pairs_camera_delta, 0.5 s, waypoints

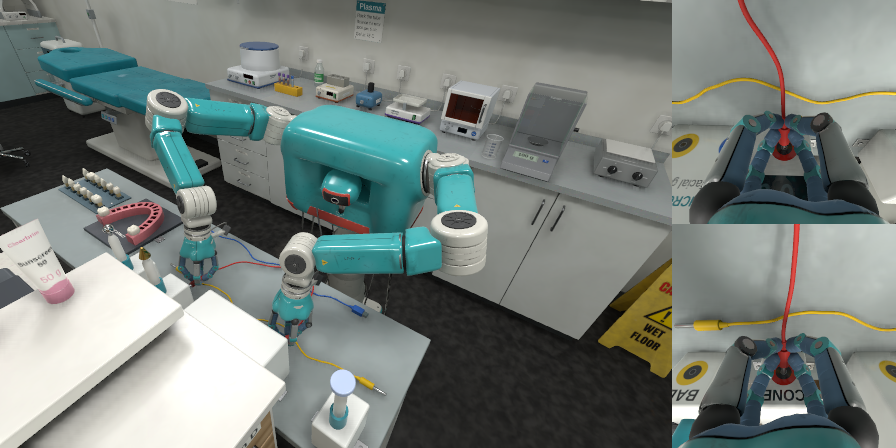R -350 136 857, -16 87 47, 22 49 -84, 12, tips 0 -11 122, 11 0 121, 0 14 123, -15 0 123. L -105 245 739, -18 87 46, 95 3 30, 11, tips 0 10 122, 9 0 122, 0 -14 123, -15 0 124. Base. Camera 695, 5 -79 -61

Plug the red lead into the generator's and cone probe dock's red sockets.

R: position x=-3 y=+3 z=-4 rotation rx=+0.2 ry=+0.0 rz=-0.1 grip=-12 thumb thumb_x=+0 thumb_y=+12 thumb_z=-7 index index_x=-18 index_y=+0 index_z=-11 middle middle_x=+0 middle_y=-23 middle_z=-14 ring ring_x=+23 ring_y=+0 ring_z=-14 | L: position x=-1 y=+0 z=-1 rotation rx=-0.2 ry=-0.2 rz=+0.1 grip=-11 thumb thumb_x=+0 thumb_y=-9 thumb_z=-5 index index_x=-15 index_y=+0 index_z=-9 middle middle_x=+0 middle_y=+18 middle_z=-10 ring ring_x=+19 ring_y=+0 ring_z=-10 | base forward=+0 left=+0 turn_left=+0.0
